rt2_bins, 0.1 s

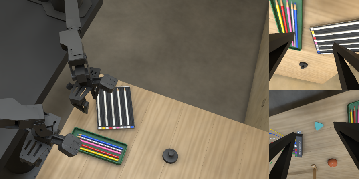R 337 -271 193, -2 -2 -100, 3 100 -3, 66. L 380 -17 116, 27 -8 -96, 5 100 -7, 66. Camera 640 -673 1212, -11 57 -81, 94 33 11

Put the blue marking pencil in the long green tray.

0 128 128 128 128 128 128 0 125 138 134 131 131 126 0
